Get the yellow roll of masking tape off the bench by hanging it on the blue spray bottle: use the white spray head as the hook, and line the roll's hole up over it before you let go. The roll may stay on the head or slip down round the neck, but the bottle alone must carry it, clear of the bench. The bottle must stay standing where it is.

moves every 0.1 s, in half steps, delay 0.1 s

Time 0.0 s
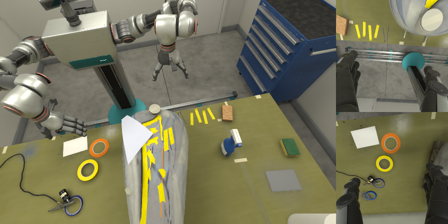C558 R382654322500600500598500518126t500425645i523574647m500574647r477574647e312610370 L495640384500600500402500482126t500576645i523426647m500426647r477426647e514603462

hold
R498510496
R493524488500502500500
R488546475500504500500
R483566464500508500500
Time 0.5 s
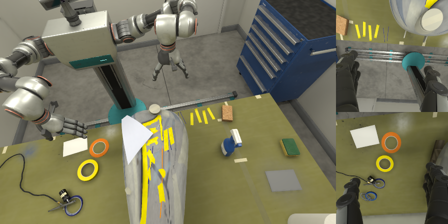C558 R381658320500600500599500517126t500425645i523574647m500574647r477574647e312612370 L495640384500600500402500482126t500576645i523426647m500426647r477426647e514603462

R479582457500508500500
R477590453500508500500e495548489
R477596455500510500500e498546492
R479598459498510499500
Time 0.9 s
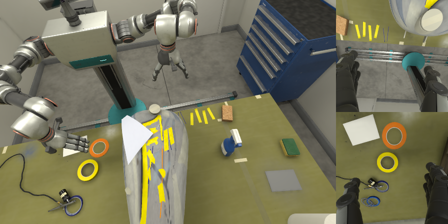C558 R376676310500600501599500510126t500425645i523574647m500574647r477574647e311621367 L495640384500600500402500482126t500576645i523426647m500426647r477426647e514603462

R482602466498508499500
R486604471497506501500
R492602480499506502500e511552498
R496596488500506500500e513546499
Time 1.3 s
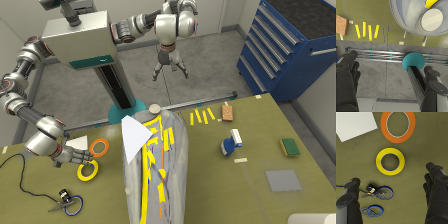C558 R372699303500600500600500504126t500425645i523574647m500574647r477574647e312634365 L495640384500600500402500482126t500576645i523426647m500426647r477426647e514603462

R497582493498504499500
R498568499498504499500
R498550499
R500532500
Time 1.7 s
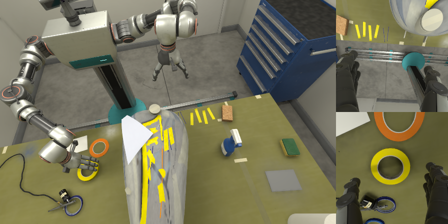C558 R372716302500600501600500501126t500425645i523574647m500574647r477574647e314644365 L495640384500600500402500482126t500576645i523426647m500426647r477426647e514603462

R500516500
hold
hold
R502502501
R500516500
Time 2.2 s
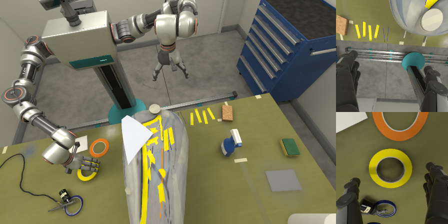C558 R372719302500600500600500501126t500425645i523574647m500574647r477574647e315646365 L495640384500600500402500482126t500576645i523426647m500426647r477426647e514603462

R500532500t500502500i500498500m500498500r500498500
R500542500t500508500i500492500m500492500r500492500
R500546500499502502500t500512500i500488500m500488500r500488500
R500538500t500511500i500489500m500489500r500489500
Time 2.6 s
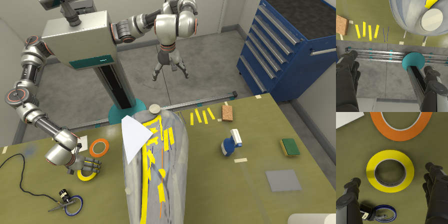C558 R372725302500600500600500501126t500427645i523571647m500571647r477571647e316650365 L495640384500600500402500482126t500576645i523426647m500426647r477426647e514603462

R500524500t500509499i500496499m500496499r500496499
R500512500t500501501i500501500m500501500r500501500
Rt500503502i500500501m500499501r500500501
Rt500505502i500498501m500497501r500498501
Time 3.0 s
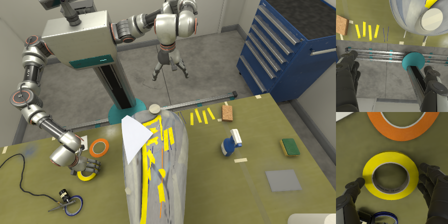C558 R371730302499600500600501500110t500435645i523562647m500562646r477562647e318653366 L495640385500600500402500482126t500576645i523426647m500426647r477426647e514603462

hold
R502502501
R502488501e488482499
R501468498497500498500
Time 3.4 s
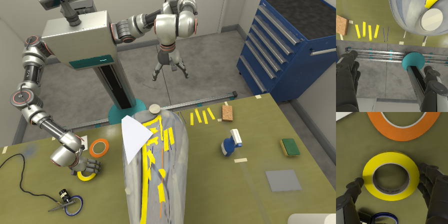C558 R371731302499600500600501500112t500433645i523560648m500563647r477561648e317654366 L495640384500600500402500482126t500576645i523426647m500426647r477426647e514603462

R498440499493502500500i500499500m500495501r500498500
R500416500490504500500t500505501i500498500m500497500r500498500
R500400500489504502500t500505500i500497500m500497500r500497500
R500416500489504502500t500501498i500499499m500499499r500499499
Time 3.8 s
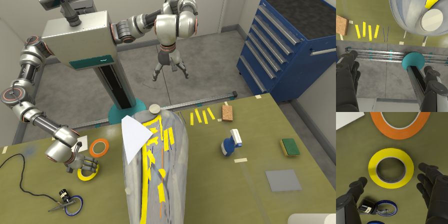C558 R372719302499600495600501498102t500439646i523559648m500559648r477559648e312645365 L495640384500600500402500482126t500576645i523426647m500426647r477426647e514603462

R500460500t500503500i500499500m500499500r500499500
R501492498499500502500t500496498i500502499m500502499r500502499
R501500498t500498499i500501499r500501499
Rm500501499
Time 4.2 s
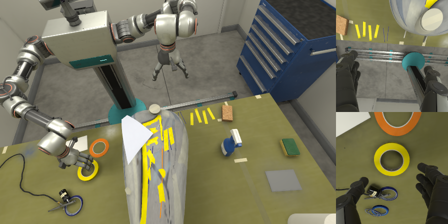C558 R371707302497599489600502496098t500442646i523558647m500557647r477558647e309639364 L495640384500600500402500482126t500576645i523426647m500426647r477426647e514603462

hold
R500504500500498500500t500496500i500504500m500503500r500504500
R500518500503494499500t500490500i500509500m500509500r500509500
R500530500506488499500t500487501i500512501m500510501r500512501
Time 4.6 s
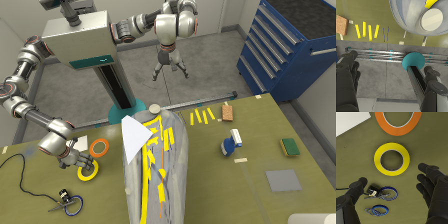C558 R371708302497599489600503497101t500440645i523559646m500559646r477559646e309639364 L495640384500600500402500482126t500576645i523426647m500426647r477426647e514603462

R500534500508486498500t500487500i500508501m500512500
R502534501508486498500i500507500m500508500r500507500
R502534501507486500500r500504500
R499534502506486499500
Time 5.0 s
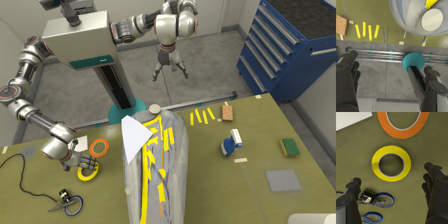C558 R372715302499600495600502507126t500426645i523571647m500572647r477571647e311644364 L495640384500600500402500482126t500576645i523426647m500426647r477426647e514603462

R500534500506486499500i500501500
R500534500506488499500
R500532500
R500534500
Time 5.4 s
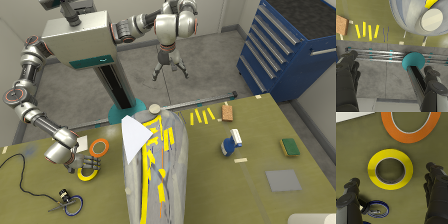C558 R372722302500600499598500517126t500424645i523574647m500574646r477574647e314649365 L495640384500600500402500482126t500576645i523426647m500426647r477426647e514603462

R500534500500500500500
R500530500t500504500i500496500m500496500r500496500
R500524500t500510500i500491500m500490500r500490500
R500516500t500512500i500488500m500488500r500489500e504502501
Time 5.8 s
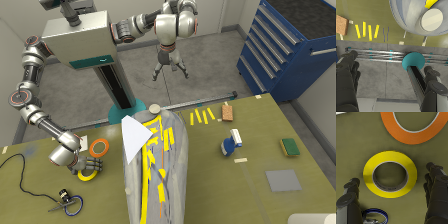C558 R372729302500600500598500518126t500425645i523573647m500573647r477573647e316653366 L495640384500600500402500482126t500576645i523426647m500426647r477426647e514603462

Rt500511500i500489500m500489500r500490500
R500502500t500499501i500502500m500502500r500503500
Rt500504503i500502501m500498502r500501501
Rt500512504i500499502m500494503r500498502
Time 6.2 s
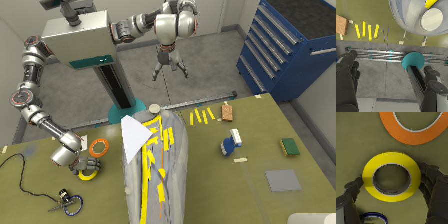C558 R372732302500600500598500518115t500433645i523561647m500565646r477563647e317654366 L495640384500600500402500482126t500576645i523426647m500426647r477426647e514603462

Rt500519503i500491502m500489502r500490502
Ri500491501r500491501
R500496500m500487501
R500482500i500495500m500487502
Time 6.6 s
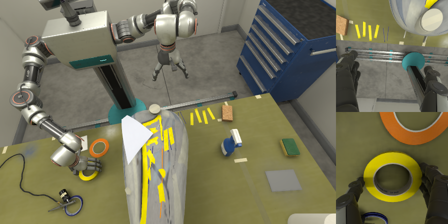C558 R372732302500600500598500518112t500436647i523561648m500566647r477563648e317654366 L495640384500600500402500482126t500576645i523426647m500426647r477426647e514603462

R500462500496502499500
R501438503493502500500
R502420504490502500500
R504406501487504501500e467440495
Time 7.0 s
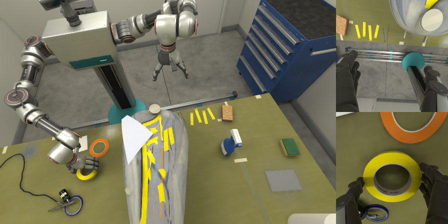C558 R372724303500600497599501517112t500435647i523560648m500565647r477563648e313649365 L495640384500600500402500482126t500576645i523426647m500426647r477426647e514603462

R509400501486504500500e474434499
R514398505483504500500e476434503
R517398507480506501500
R523398506478506500500
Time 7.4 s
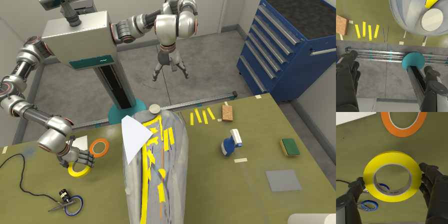C558 R374702303499599485599503514112t500435647i523560648m500565647r477563648e307636364 L495640384500600500402500482126t500576645i523426647m500426647r477426647e514603462

R525402505476506500500
R529404507473506501500
R533404508471508500500e511442512
R538406509468508500500
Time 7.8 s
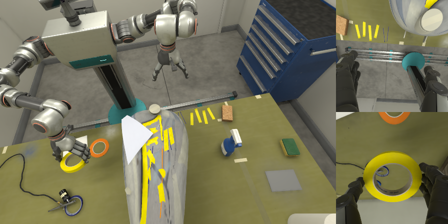C558 R379680304498594466600505508112t500435647i523560648m500565647r477563648e305624366 L495640384500600500402500482126t500576645i523426647m500426647r477426647e514603462

R541408511468508500500
R542410509468508500500
R542410509466508501500
R542410509466508501500e539454521
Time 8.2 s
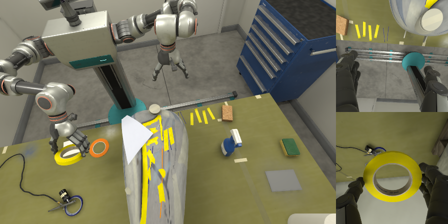C558 R388659305495583445600506500112t500435647i523560648m500565647r477563648e311613369 L495640384500600500402500482126t500576645i523426647m500426647r477426647e514603462

R540414508468508500500e542454524
R538420509470506501500
R533430508473506501500
R528444505477506499500
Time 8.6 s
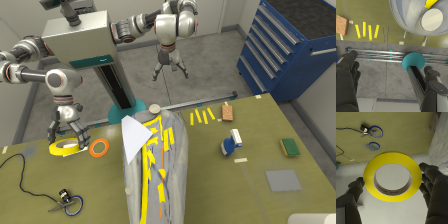C558 R396640307491567427600506493112t500435647i523560648m500565647r477563648e320603374 L495640384500600500402500482126t500576645i523426647m500426647r477426647e514603462

R522456503483504500500
R513470502487502501500
R506482502493502500500
R503492502
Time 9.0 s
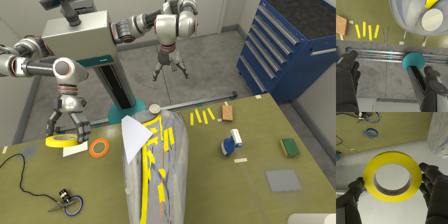C558 R401629307488557419599505489112t500435647i523560648m500565647r477563648e325600377 L495640384500600500402500482126t500576645i523426647m500426647r477426647e514603462

hold
hold
Rt500514502
B500503501
B500509503
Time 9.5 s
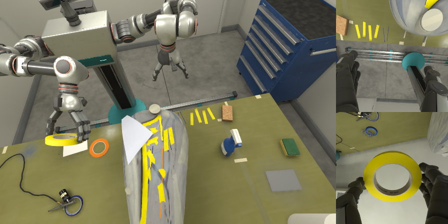C558 R402628308488556418599504488112t500435646i523560648m500565647r477563648e326600377 L495640384500600500402500482126t500576645i523426647m500426647r477426647e514603462

B500517505
B500526507
R509500501499500502500 B500534510
B500541512
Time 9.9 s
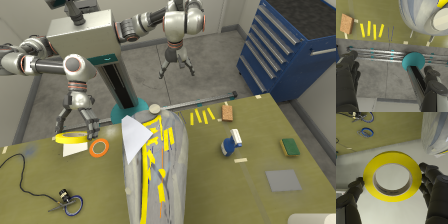C558 R413628310489556418599504490112t500435646i523560648m500565647r477563648e334600378 L505640388500600500402500480126t500576645i523426647m500426647r477426647e521603466

B501547514
B502553516
B502558517
B503562518
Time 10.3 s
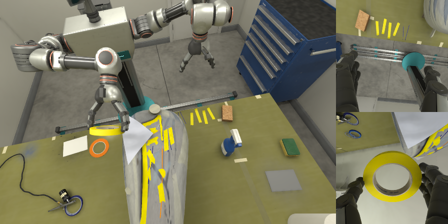C558 R443629316493556417600505495112t500435646i523560648m500565647r477563648e359600380 L531640398500600500403500476126t500576645i523426647m500426647r477426647e542603476

B505565519
B506567520
B506569521
B507569521
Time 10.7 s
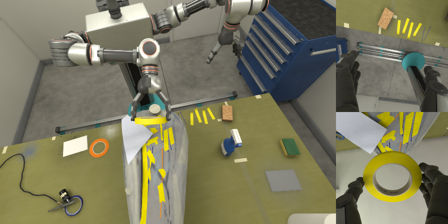C558 R482629324498556417600505500112t500435646i523560648m500565647r477563648e394600384 L566640412500600500405500470126t500576645i523426647m500426647r477426647e571603490

B509568520
B510566520
B510564519
B511560518
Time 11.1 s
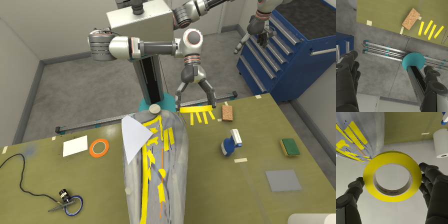C558 R523629334503556417600505507112t500435646i523560648m500565647r477563648e431600388 L601640427500600500407500464126t500576645i523426647m500426647r477426647e601603505

B511555516
B510549515
B509543513
B508537511
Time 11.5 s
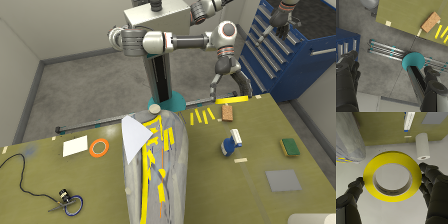C558 R555629342507556417599505512112t500435646i523560648m500565647r477563648e462600392 L628640438500600500408500460126t500576645i523426647m500426647r477426647e626603517

B508530509
B506522507
B503514505
B501506502
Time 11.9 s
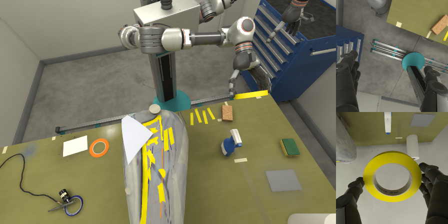C558 R572629346509556417599505514112t500435646i523560648m500565647r477563648e479600394 L643640444500600500410500457126t500576645i523426647m500426647r477426647e639603524

hold
hold
hold
hold
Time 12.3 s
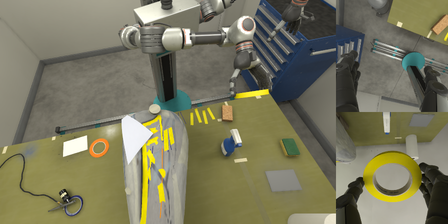C558 R572628347509556417599505514112t500435646i523560648m500565647r477563648e481600394 L642640445500600500410500457126t500576645i523426647m500426647r477426647e640603525

hold
hold
hold
hold
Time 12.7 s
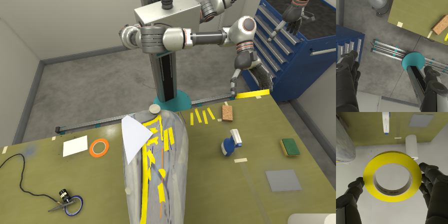C558 R572628347509556417599505514112t500435646i523560648m500565647r477563648e481600394 L643640445500600500410500457126t500576645i523426647m500426647r477426647e640603525

hold
R500518500497500501500
R499538502494502498500
R497562501488504497500
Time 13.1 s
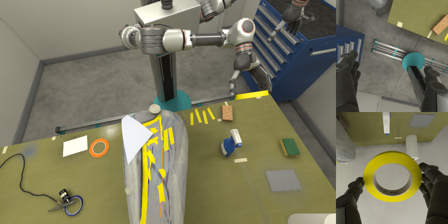C558 R572631347509554417599505514112t500435646i523560648m500565647r477563648e481601394 L643640445500600500410500457126t500576645i523426647m500426647r477426647e640603525

R496584499485504497500
R496600499483504496500e510544485
R496608499482504495500e516552487
R494610501479506495500e521560490
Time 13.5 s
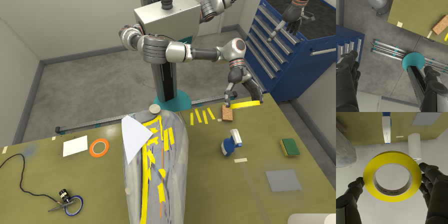C558 R571650346508544411599503510112t500435646i523560648m500565647r477563648e482609391 L643640445500600500410500457126t500576645i523426647m500426647r477426647e640603525

R494608501481506497500e526566494
R497602498483504496500e524564497
R497594493488502497500e520558499
R498576489492502497500
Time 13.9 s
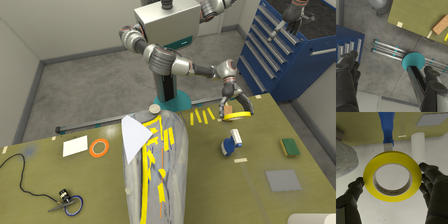C558 R570673346506531405600501506112t500435646i523560648m500565647r477563648e487623389 L643640445500600500410500457126t500576645i523426647m500426647r477426647e640603525

R499558487
R501538488
R501524491499500502500t500513502i500494501
R501512496
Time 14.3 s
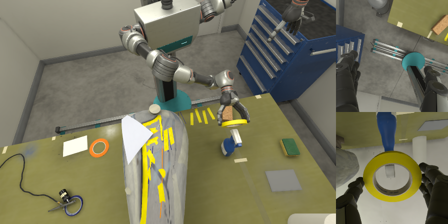C558 R570685343505529404600500505112t500435646i523560648m500565647r477563648e490632389 L643640445500600500410500457126t500576645i523426647m500426647r477426647e640603525

hold
hold
R497502491
R496504478499500497500
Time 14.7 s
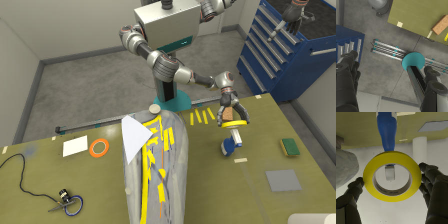C558 R570686343505528404600501505112t500435646i523560648m500565647r477562648e490634389 L643640445500600500410500457126t500576645i523426647m500426647r477426647e640603525

R496508466e491520492
R495512461e486532488
R497512462
R500508468
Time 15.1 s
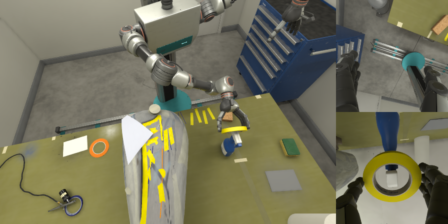C558 R569688335505528404600500505112t500435646i523560648m500565647r477562648e488638387 L643640445500600500410500457126t500576645i523426647m500426647r477426647e640603525

R500504478
R502502487e495514494
R500502493
hold
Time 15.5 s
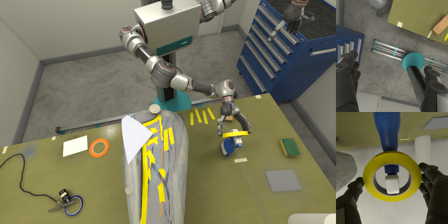C558 R569689331505528404600500505112t500435646i523560648m500565647r477562648e487641386 L643640445500600500410500457126t500576645i523426647m500426647r477426647e640603525

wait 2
Rt500510502i500496501m500491502r500495501
Rt500503501i500499501m500497501r500498501
Rt500499500i500501500m500501500r500501500
Rt500499500i500501500m500501500r500501500
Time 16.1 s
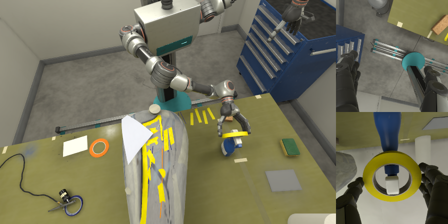C558 R569689331505528404600500505113t500434646i523560648m500565647r477563648e487641386 L643640445500600500410500457126t500576645i523426647m500426647r477426647e640603525

Rt500498500i500502500m500502500r500502500
Rt500498500i500503500m500502500r500503500
Rt500494500i500507500m500506500r500506500
Rt500493499i500509499m500506500r500508499
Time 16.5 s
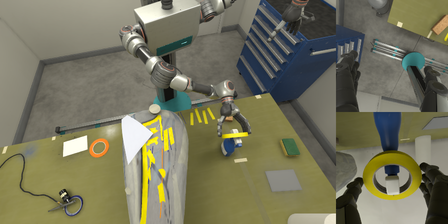C558 R569689330505528404600500505118t500432646i523563648m500567647r477565648e487641386 L643640445500600500410500457126t500576645i523426647m500426647r477426647e640603525

Rt500494499i500509499m500505500
Rr500504499
R501500503
R501496513
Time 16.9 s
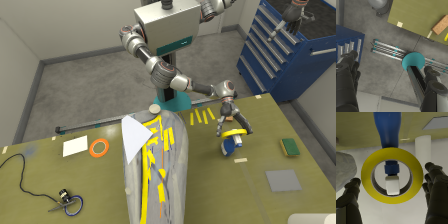C558 R569689330505528404600500505126t500425645i523573647m500574646r477572647e487641386 L643640445500600500410500457126t500576645i523426647m500426647r477426647e640603525

R499488526r500501500
R498476542
R497462554
R497442547
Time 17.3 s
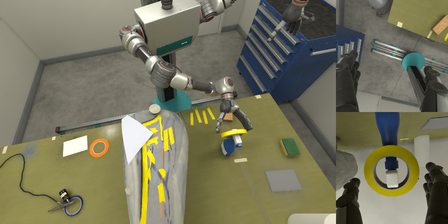C558 R569686336506528404600500506126t500424645i523574647m500574646r477574647e487639386 L643640445500600500410500457126t500576645i523426647m500426647r477426647e640603525

R499424533e496450502
R501420520497502501500e497448505
R499426512e497456505
R500440507e497462505
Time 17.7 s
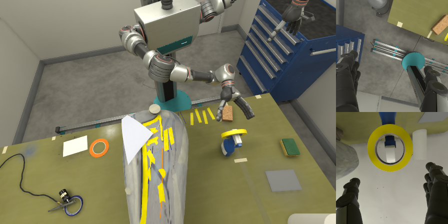C558 R569671344505527404600500505126t500424645i523574647m500574646r477574647e486630386 L643640445500600500410500457126t500576645i523426647m500426647r477426647e640603525

R499454504e499472504
R501466503
R501478503
R500490500
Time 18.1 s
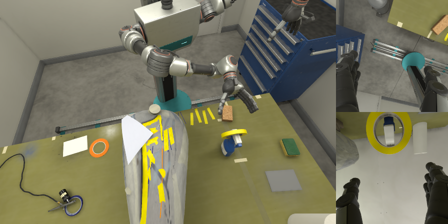C558 R569660345505527404600500505126t500424645i523574647m500574646r477574647e485623387 L643640445500600500410500457126t500576645i523426647m500426647r477426647e640603525

hold
R500500500
hold
hold
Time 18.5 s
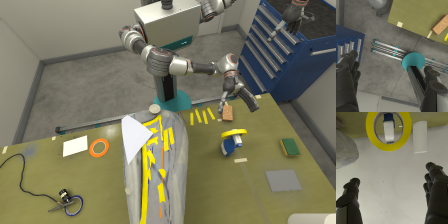C558 R569659345505527404600500505126t500424645i523574647m500574646r477574647e484622387 L643640445500600500410500457126t500576645i523426647m500426647r477426647e640603525

hold
hold
hold
hold
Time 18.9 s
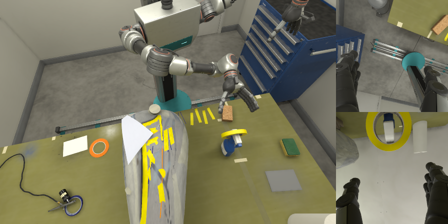C558 R569659346505527404600500505126t500424645i523574647m500574646r477574647e484622387 L643640445500600500410500457126t500576645i523426647m500426647r477426647e640603525

hold
hold
hold
hold
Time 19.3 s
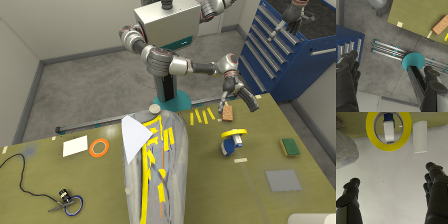C558 R569659345505527404600500505126t500424645i523574647m500574646r477574647e484622387 L643640445500600500410500457126t500576645i523426647m500426647r477426647e640603525

done
